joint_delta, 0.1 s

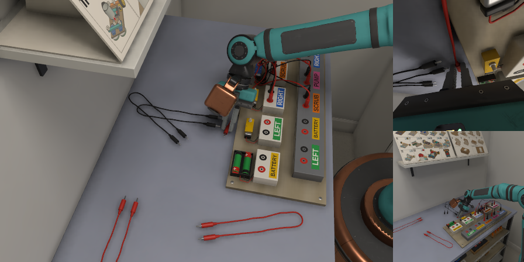R joints 20 6 110 35 67 -103, 693 -100 16, 19 50 -85, -93 36 0, 11. Camera 797 587 852, -1 -63 -78, -100 1 0

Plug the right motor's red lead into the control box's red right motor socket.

R500500500500500500489
